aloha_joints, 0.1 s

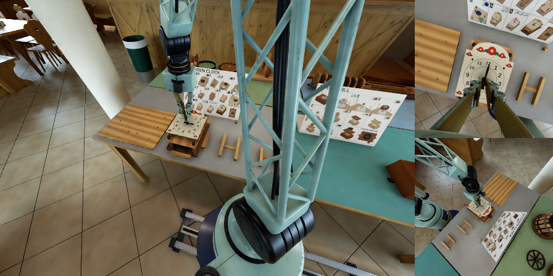R joints 1 19 126 0 35 37, 594 -12 180, 1 0 -100, -62 -78 -1, 12. Torso joints 36. Base. Head -30 50. Camera 47 172 671, 55 -32 -77, -50 -87 0
[0.020, 0.326, 2.198, -0.003, 0.604, 0.653, 0.07, 0.036, 0.000, 0.000, 0.000, -0.520, 0.881]

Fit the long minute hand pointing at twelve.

[0.019, 0.336, 2.190, -0.009, 0.614, 0.668, 0.04, 0.036, 0.000, 0.000, 0.000, -0.520, 0.881]
